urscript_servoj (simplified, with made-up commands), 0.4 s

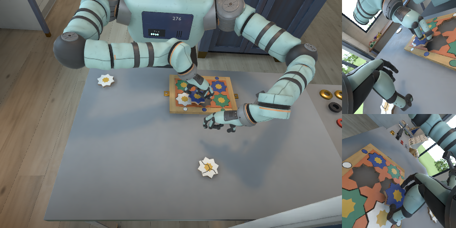R joints 105 32 -80 117 84 -64 64, 371 122 906, 0 -1 -100, 33 94 0, 32, tips 13 9 92, 13 70 92, 6 38 53. L joints 79 65 -54 93 145 -90 -31, 517 173 921, -1 0 -100, 17 98 0, 43, tips 13 -1 99, 13 -77 100, 5 -37 62. Torso joints 167. Base. Camera 843 -24 1482, -56 7 -83, 1 100 7
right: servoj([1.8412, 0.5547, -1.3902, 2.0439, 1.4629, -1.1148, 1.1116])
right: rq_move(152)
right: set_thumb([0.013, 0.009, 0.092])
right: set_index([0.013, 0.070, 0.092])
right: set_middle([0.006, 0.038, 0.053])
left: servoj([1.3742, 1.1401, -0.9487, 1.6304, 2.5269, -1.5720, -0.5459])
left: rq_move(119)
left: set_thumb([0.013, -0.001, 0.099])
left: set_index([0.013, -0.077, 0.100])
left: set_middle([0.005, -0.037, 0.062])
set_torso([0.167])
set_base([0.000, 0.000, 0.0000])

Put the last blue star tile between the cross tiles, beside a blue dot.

right: servoj([1.8336, 0.4376, -1.4154, 1.9807, 1.3772, -1.1414, 1.2240])
right: rq_move(201)
right: set_thumb([0.013, 0.019, 0.091])
right: set_index([0.014, 0.060, 0.090])
left: servoj([1.3751, 1.1390, -0.9484, 1.6304, 2.5199, -1.5683, -0.5444])
left: set_thumb([0.013, -0.002, 0.100])
set_base([0.000, 0.000, 0.0003])
